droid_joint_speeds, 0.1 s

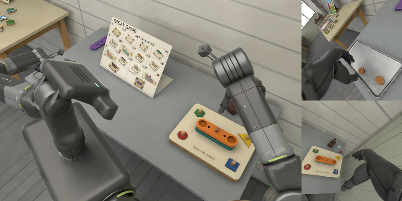R joints 115 34 -73 103 -99 101 -114, 454 -112 459, 0 0 -100, 100 0 0, 96, tips 15 -12 123, 21 106 124, 4 106 125, -13 107 122, -28 104 102. L joints 92 123 -114 91 49 -51 77, 97 774 81, 0 0 -100, -4 -100 0, 39, tips 15 -20 124, 23 -74 125, 6 -74 125, -10 -40 66, -21 -39 59. Torso joints 327. Base. Camera -32 -346 1010, 39 52 -76, 81 -59 1

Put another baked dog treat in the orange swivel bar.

[0.00, 0.00, 0.00, 0.00, 0.00, 0.00, 0.00, 0.00, 0.000, 0.000, 0.000, 0.000, 0.000, 0.000, 0.000, 0.000, 0.000, 0.000, 0.000, 0.000, 0.000, 0.000, 0.000, 0.12, -0.13, -0.38, -0.14, -0.16, 0.20, 0.25, 0.60, 0.000, 0.000, 0.000, 0.000, 0.000, 0.000, 0.000, 0.000, 0.000, 0.000, 0.000, 0.000, 0.000, 0.000, 0.000, 0.000, 0.000, 0.000, 0.00]
